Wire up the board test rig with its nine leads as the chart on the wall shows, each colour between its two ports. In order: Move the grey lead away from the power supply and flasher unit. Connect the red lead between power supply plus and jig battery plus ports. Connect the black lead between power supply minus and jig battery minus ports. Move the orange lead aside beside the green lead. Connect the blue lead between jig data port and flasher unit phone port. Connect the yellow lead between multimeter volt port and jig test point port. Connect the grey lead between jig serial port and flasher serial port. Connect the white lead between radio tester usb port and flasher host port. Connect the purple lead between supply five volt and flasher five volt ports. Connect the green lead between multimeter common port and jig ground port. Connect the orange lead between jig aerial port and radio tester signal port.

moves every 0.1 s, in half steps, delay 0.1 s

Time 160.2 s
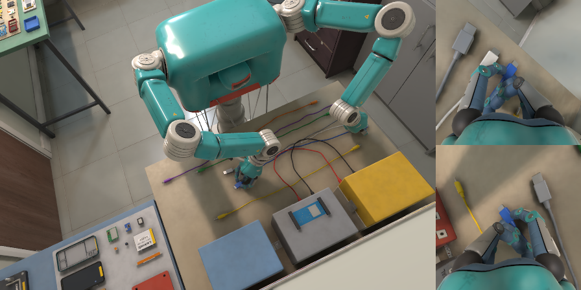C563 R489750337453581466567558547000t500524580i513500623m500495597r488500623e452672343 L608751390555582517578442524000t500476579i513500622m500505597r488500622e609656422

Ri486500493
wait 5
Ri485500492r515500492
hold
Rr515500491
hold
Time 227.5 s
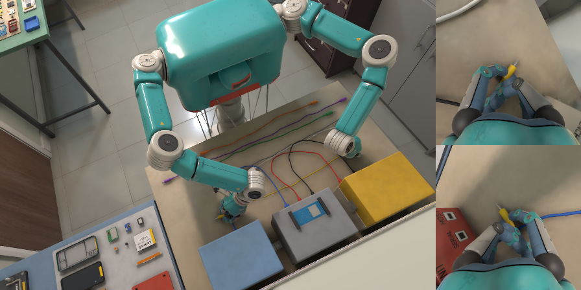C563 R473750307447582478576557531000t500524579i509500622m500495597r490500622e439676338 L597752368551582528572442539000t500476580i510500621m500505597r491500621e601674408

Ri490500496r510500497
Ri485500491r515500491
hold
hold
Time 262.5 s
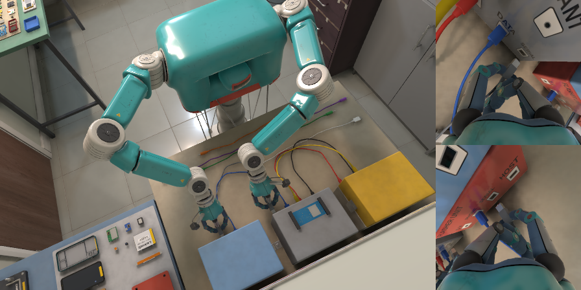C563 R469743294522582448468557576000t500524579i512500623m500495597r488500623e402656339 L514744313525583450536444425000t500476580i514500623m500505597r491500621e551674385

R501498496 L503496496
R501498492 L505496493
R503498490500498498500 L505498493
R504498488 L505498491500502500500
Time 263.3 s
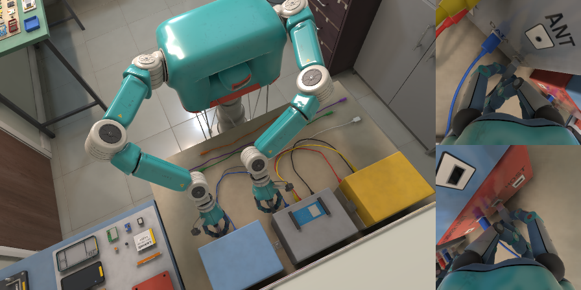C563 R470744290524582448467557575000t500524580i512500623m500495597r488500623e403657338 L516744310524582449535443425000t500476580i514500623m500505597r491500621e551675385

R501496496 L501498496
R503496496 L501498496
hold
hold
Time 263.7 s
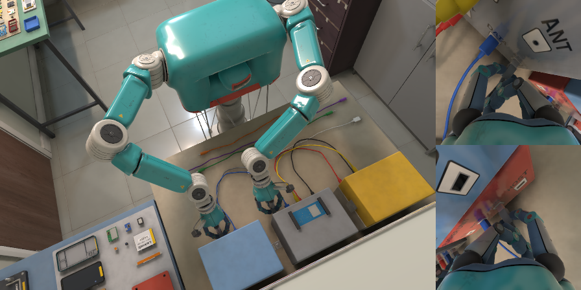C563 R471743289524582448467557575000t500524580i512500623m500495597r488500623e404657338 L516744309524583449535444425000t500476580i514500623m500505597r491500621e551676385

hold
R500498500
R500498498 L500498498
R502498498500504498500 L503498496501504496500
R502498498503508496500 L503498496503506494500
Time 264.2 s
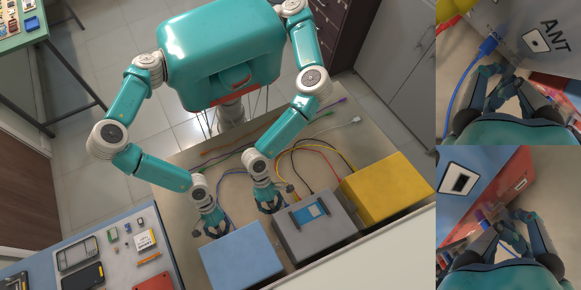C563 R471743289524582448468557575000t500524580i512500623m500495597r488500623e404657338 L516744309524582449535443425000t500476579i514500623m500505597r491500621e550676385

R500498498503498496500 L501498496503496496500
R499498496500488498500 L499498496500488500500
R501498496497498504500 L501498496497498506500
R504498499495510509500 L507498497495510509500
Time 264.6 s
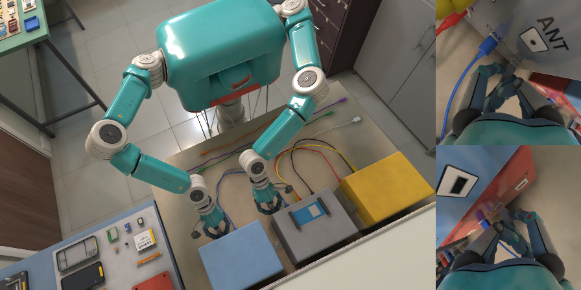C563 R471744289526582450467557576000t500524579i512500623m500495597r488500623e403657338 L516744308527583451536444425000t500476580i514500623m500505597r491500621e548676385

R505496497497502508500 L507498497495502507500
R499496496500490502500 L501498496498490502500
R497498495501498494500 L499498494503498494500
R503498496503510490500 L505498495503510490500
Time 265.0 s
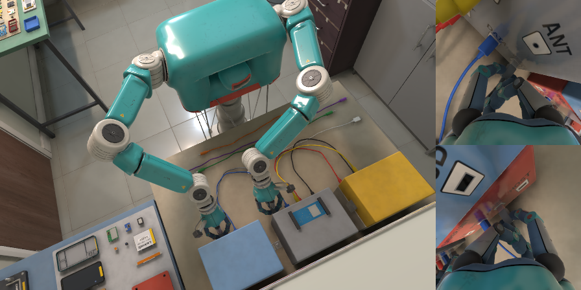C563 R471743289523582448465557575000t500524580i512500623m500495597r488500623e405657338 L516744308524583449538444427000t500476580i514500623m500505597r491500621e551676385

R503498496503502494500 L505498497501502494500
R497498493500490498500 L499498494500490498500
R499498494498496502500 L499498496500496502500
R505496497497508504500 L504498499497508504500
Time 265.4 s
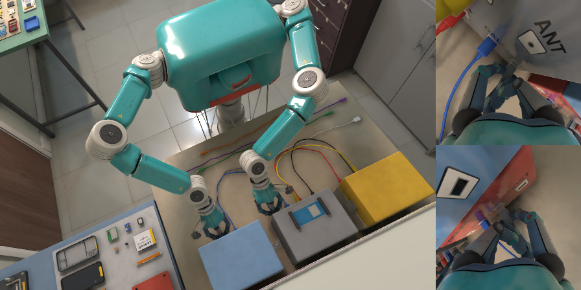C563 R471744289526582450467557575000t500524580i511500623m500495597r488500623e404657338 L516744308527583450536444426000t500476580i514500623m500505597r491500621e548677385

R504496499497506504500 L504498501497506504500
R500496500498498502500 L502498502500498502500
hold
L500498500
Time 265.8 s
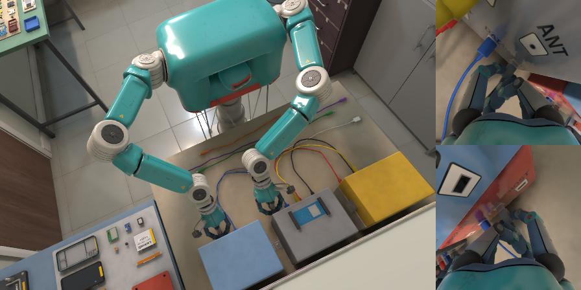C563 R471744289523582448467557575000t500524580i512500623m500495597r488500623e405657338 L517744308524583449535444425000t500476580i514500623m500505597r491500621e550676385

hold
hold
Li503500500r498500499
Li507500499r493500499
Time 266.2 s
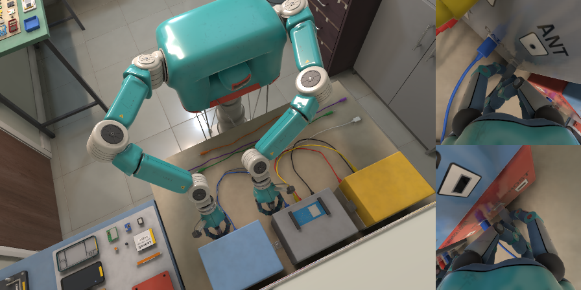C563 R471744289523582448467557575000t500524580i512500623m500495597r488500623e405657338 L517744308524583449536444425000t500476579i514500623m500505597r491500621e550677385

Li507500499
Li507500499r493500499
Li503500501r491500501
Li500500501r494500502
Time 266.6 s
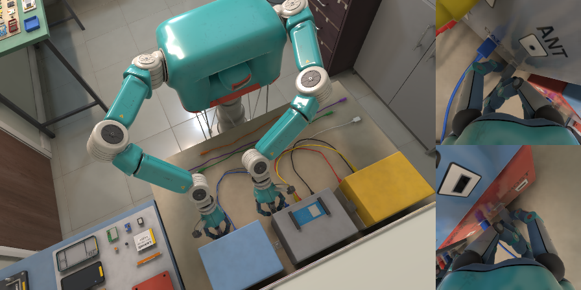C563 R471744289523582448467557575000t500524580i512500623m500495597r488500623e405657338 L517744308524583449536444425000t500476580i521500622m500505597r484500620e550677385

Lr497500502
Li498500501r500500502
hold
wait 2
R500498498 L497498508
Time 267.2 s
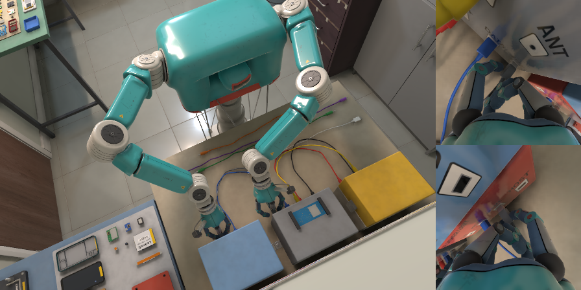C563 R471744289523582448467557575000t500524580i512500623m500495597r488500623e405657338 L517744308524583449536444425000t500476579i520500623m500505597r480500623e550677385

R503498496500500498500 L496498514500502500500
R503496496501504496500 L496498516498504500500e510486501
R503496496501506496500 L498498514498504502500
R501496496501498496500 L496498512
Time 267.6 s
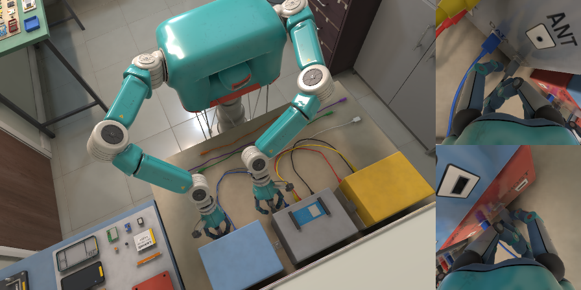C563 R471744289524582448469557576000t500524580i512500623m500495597r488500623e404658338 L516744311523582448534443425000t500476580i520500623m500505597r480500623e552675385

R499498496500488500500 L497500510500502500500
R500498498497498506500
R504496499497510508500
R504496499497502506500
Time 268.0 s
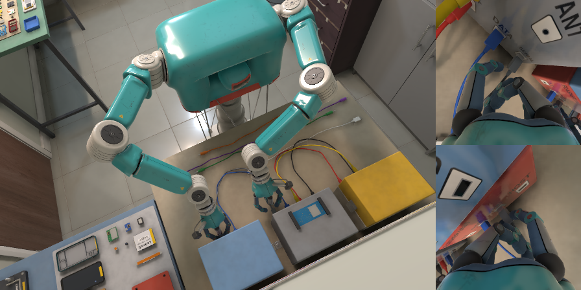C563 R471744288523582448467557575000t500524580i512500623m500495597r488500623e405657338 L515744312522582448533443425000t500476580i520500623m500505597r480500623e553674386

R499496496498490502500
R499496496501498496500
R503498496503510490500
R501498496503502492500
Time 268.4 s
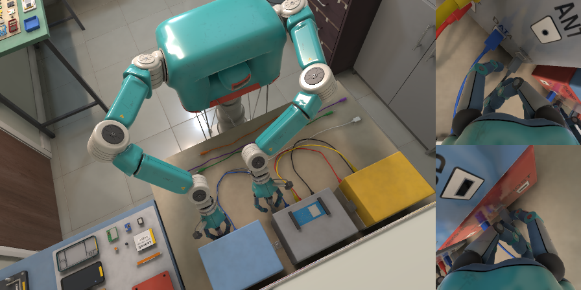C563 R471744288524582448467557575000t500524580i512500623m500495597r488500623e405657338 L515744312522582448533443425000t500476580i520500623m500505597r480500623e553674386

R497496493500490498500
R501496496498496502500
R504496499497508504500
hold
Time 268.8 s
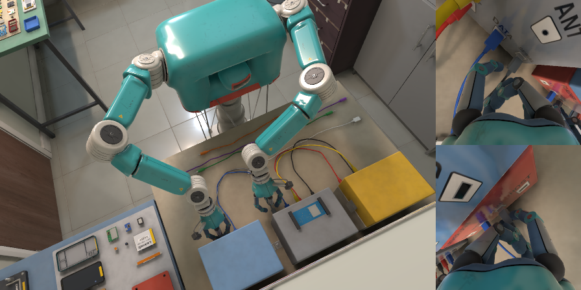C563 R471744288525582449467557575000t500524580i512500623m500495597r488500623e404658338 L515744312522582448533443425000t500476580i520500623m500505597r480500623e553674386

R500498500500500502500
hold
R500498500500498500500
hold
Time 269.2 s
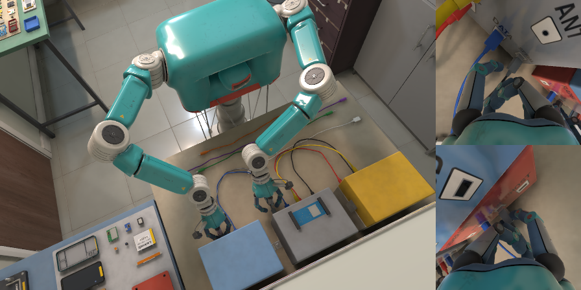C563 R471744288523582448468557576000t500524580i512500623m500495597r488500623e405658338 L515744312522582448534443425000t500476579i520500623m500505597r480500623e553674386

hold
Li492500500r507500501
hold
Lr507500500
Li493500500r508500500
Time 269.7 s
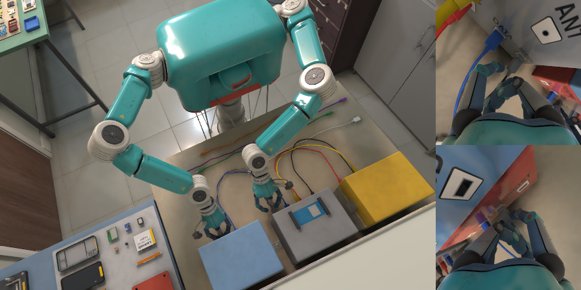C563 R471744288524582449467557576000t500524580i512500623m500495597r488500623e405658338 L515744312522582448534443425000t500476580i516500624m500505597r484500624e553674386

Li493500499r508500499
hold
Li496500499r504500499
Li496500499r503500499
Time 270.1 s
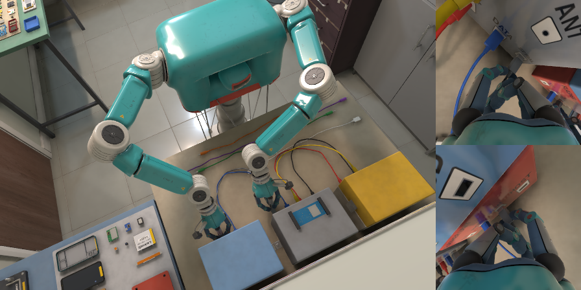C563 R471744288524582449467557576000t500524580i512500623m500495597r488500623e405658338 L515744312522582448534443425000t500476579i509500624m500505597r491500624e553674386

Li494500499r505500499
Li492500498r506500497
Li491500497r508500496
Li490500495r509500495
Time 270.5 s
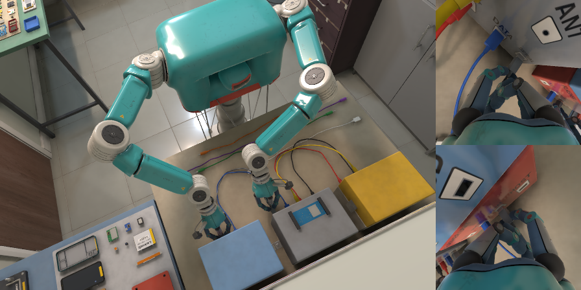C563 R471744288524582449467557576000t500524579i512500623m500495597r488500623e405658338 L515744312522582448534443425000t500476580i508500625m500505597r492500624e553674386

Ri501500498r499500498 L500496500i490500494r511500494
Ri507500499r493500499
Rr493500499
Ri507500499r493500499
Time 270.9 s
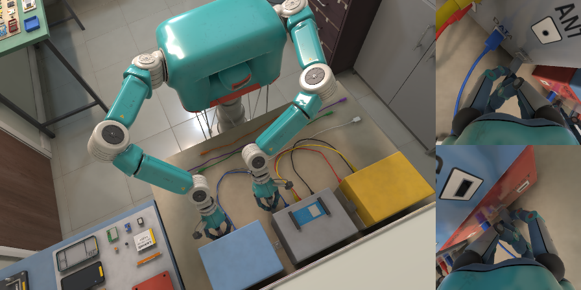C563 R471744288524582448467557576000t500524580i513500622m500495597r487500622e405658338 L515744312522582448534443425000t500476580i508500624m500505597r492500624e553674386

Ri507500501r493500501
Ri503500501r497500501
hold
Ri499500501r501500501
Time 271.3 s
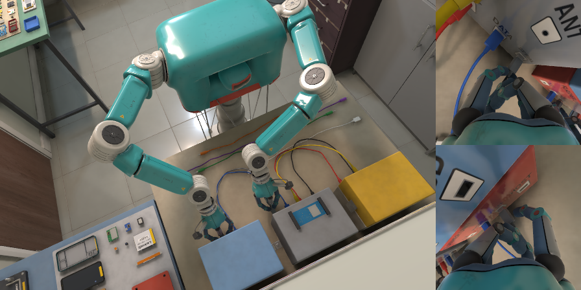C563 R472744288524582448467557576000t500524580i521500622m500495597r479500622e405658338 L515744312522582448534443425000t500476580i508500624m500505597r492500624e553674386

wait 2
R497496506 L500496498
R494496511498502500500 L503494496
R494498513 L503494490
R496500516 L506496487500500500500i498500498r503500498
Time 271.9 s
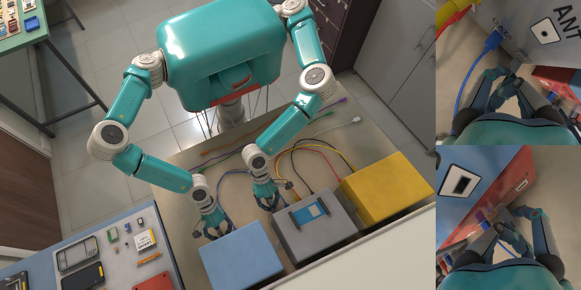C563 R471744289523582448468557575000t500524580i520500623m500495597r480500623e404657338 L515744312522582448534443425000t500476580i508500624m500505597r492500624e553674386

R496498512500500502500 L509496483i497500496r504500497
R495498505 L509494483i496500496r505500496
R498500502500502500500 L511496483i493500496r506500497
R500500500 L513496484i490500496r507500497
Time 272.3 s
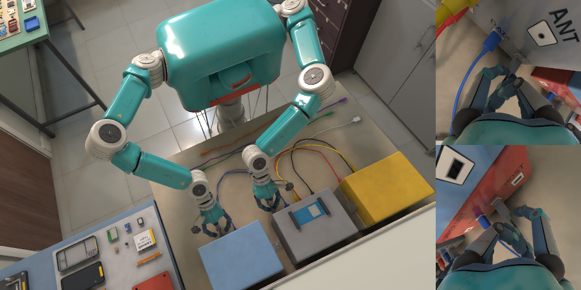C563 R470743292523582447468557575000t500524580i520500623m500495597r480500623e403657338 L516744311522583449534444424000t500476580i510500623m500505597r492500623e552675386

L513498482i491500498
L511498479
L509496479
L504496484
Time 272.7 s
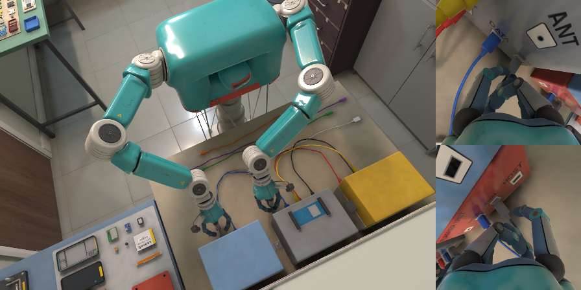C563 R470744292522582447468557575000t500524580i520500623m500495597r480500623e403657338 L516744310522583449534444424000t500476580i509500624m500505597r492500623e552675386

L506494487
L508494487i496500498r500500501
Li493500496
Li490500495
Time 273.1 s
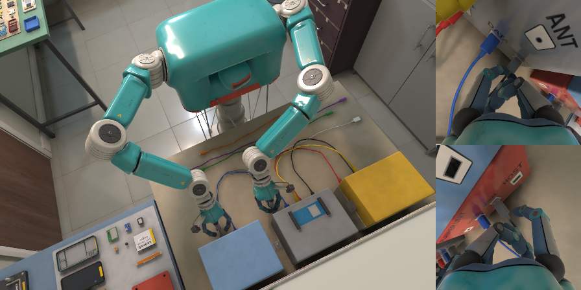C563 R470744292522582447468557576000t500524580i520500623m500495597r480500623e403657338 L516744310522583449534444424000t500476579i510500624m500505597r493500623e552675385

L508494487i487500494r501500500
Li486500493r501500499
Lr501500498
hold
R500500498
R499502496
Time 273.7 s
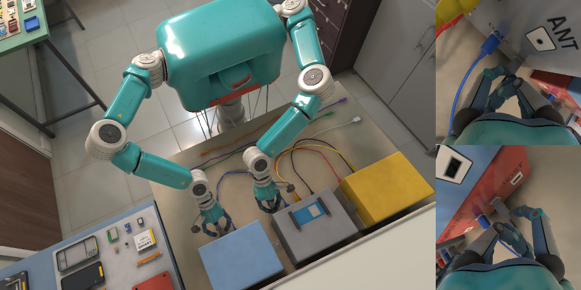C563 R470744292522582447468557576000t500524580i520500623m500495597r480500623e403657338 L516744310522583449534444424000t500476580i509500624m500505597r492500623e552675386

hold
hold
hold
Ri493500500r507500500
hold
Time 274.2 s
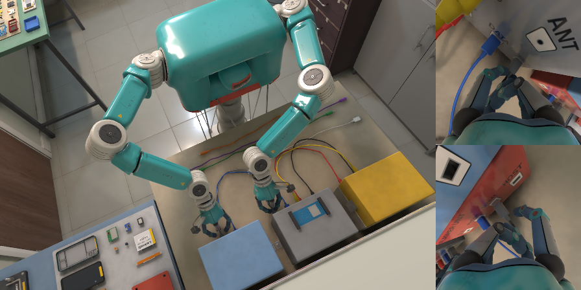C563 R470744292522582447468557576000t500524580i520500623m500495597r480500623e403658338 L516744310522583449534444424000t500476579i508500624m500505597r491500623e552675385

Ri493500500r507500500
Ri493500500r507500500
Ri492500500r507500500
Rr506500500
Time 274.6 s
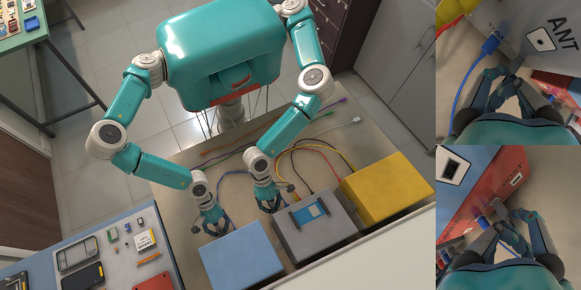C563 R470744292522582447468557576000t500524579i513500624m500495597r487500623e403658338 L516744310522583449534444424000t500476580i508500624m500505597r491500623e552675385

hold
Ri497500499r503500499
Ri496500498r505500499
Ri495500497r507500498
Ri494500495r509500496
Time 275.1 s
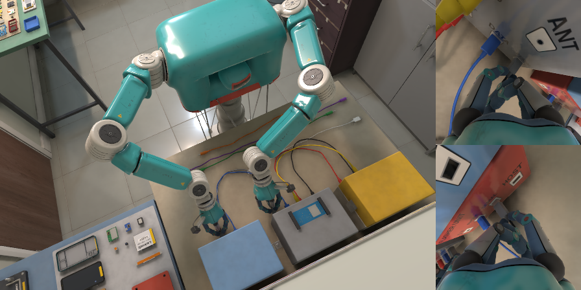C563 R470744292522582447468557576000t500524580i508500624m500495597r491500624e403658338 L516744310522583449534444424000t500476579i508500624m500505597r491500623e552675385

Ri493500495r510500495
Ri491500494r510500494
R501498496i489500494 L503494490
R503498494 L503494494
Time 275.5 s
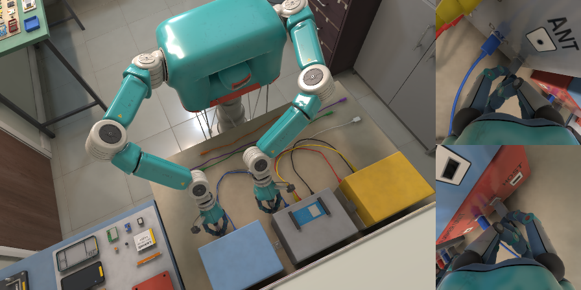C563 R470744292522582447468557576000t500524579i509500623m500495597r493500624e403658338 L516744310522583449534444424000t500476580i508500624m500505597r491500623e552675386

R506498489i497500500r500500499 L500494498
R507496483i496500500 L500496500
R507494481i494500500 L498496500i499500499r504500499
R509492479i494500500 Li498500499r507500499
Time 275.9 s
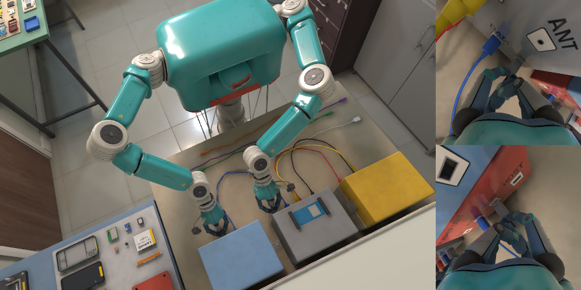C563 R470745291522583448468556576000t500524580i508500623m500495597r492500623e404658338 L517744310522583448534444425000t500476580i507500623m500505597r490500624e553675386

R511492479i495500499r504500499
R515494478r506500499 L500500498i496500498r508500498
R516496476 Li493500497r509500496
R514496474 Li491500496r510500495
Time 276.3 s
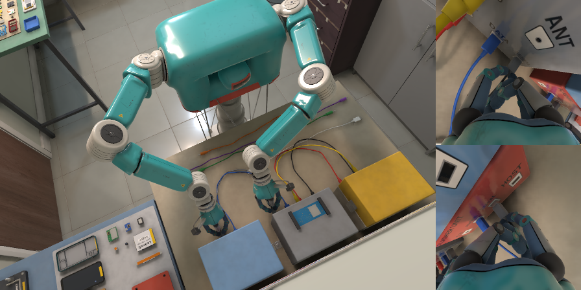C563 R470745291521583449468556577000t500524580i506500624m500495597r491500624e405658338 L516743310522582448534443425000t500476580i509500624m500505597r492500625e553675386

R510494471
Ri501500498r503500498
Ri504500499r505500497 Li497500498r501500498
R512494472i505500499r506500496 Li495500497r498500499
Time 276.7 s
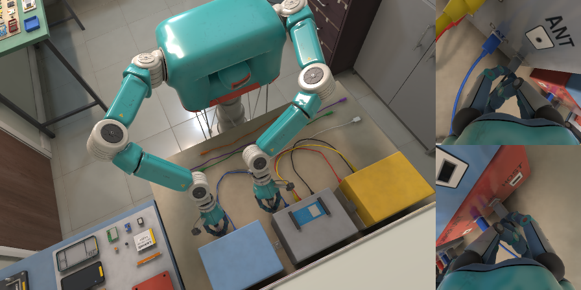C563 R470745291522583449468555577000t500524580i507500624m500495597r492500624e405658338 L516743310522582448533443425000t500476580i509500624m500505597r493500625e553675386

R510492473i503500500r507500497 Li493500496r496500499
Ri500500501 Li492500495r498500498
Ri493500500r506500500 Li491500494r502500497
Li491500495r504500499
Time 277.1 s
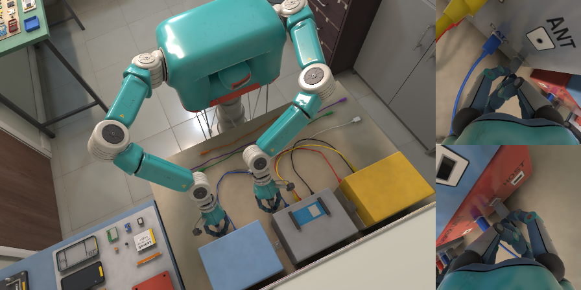C563 R471745291522583449468555577000t500524580i510500622m500495597r494500622e405658338 L516744310522582448534443425000t500476579i508500623m500505597r490500624e553675386

Li501500498r498500500
Li507500500r497500500
Lr495500500
Li509500501r497500500
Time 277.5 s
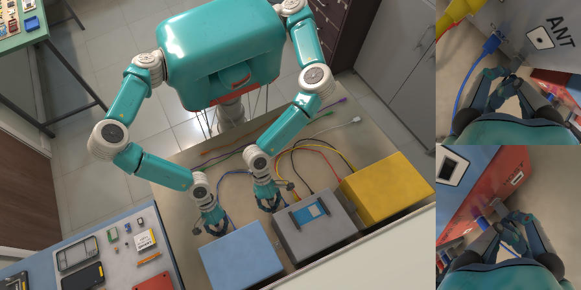C563 R470745291522583449468555577000t500524580i509500624m500495597r494500624e405658338 L516744311522582448534443425000t500476580i507500622m500505597r490500623e553675386

Li504500501r499500500
Li501500501
hold
Li498500500
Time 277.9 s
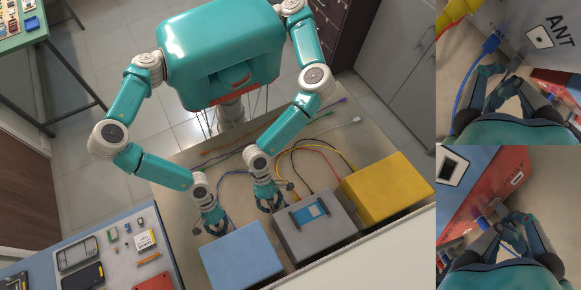C563 R470745291522583449468555577000t500524580i509500624m500495597r494500624e405658338 L516743311522582448533443425000t500476580i515500623m500505597r486500623e553675386

hold
Li499500500
hold
hold
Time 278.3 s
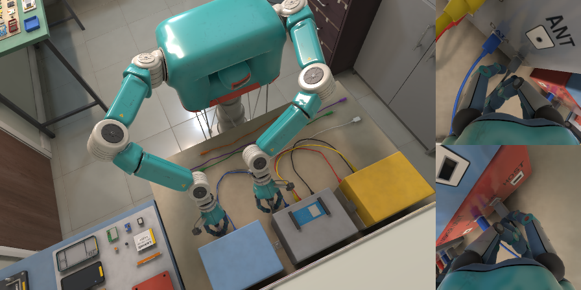C563 R470745291522583449468555577000t500524580i509500624m500495597r494500624e405658338 L516743311522582448533443425000t500476580i513500623m500505597r486500623e553675386

hold
hold
hold
L503504492
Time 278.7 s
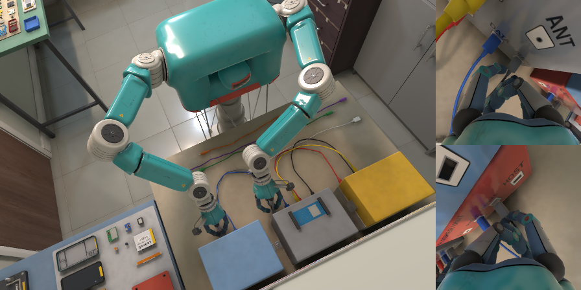C563 R470745291522583449468555577000t500524580i509500624m500495597r494500624e405658338 L516743311522582448533443425000t500476580i513500623m500505597r486500623e553675386

L503506490
hold
hold
R510496471
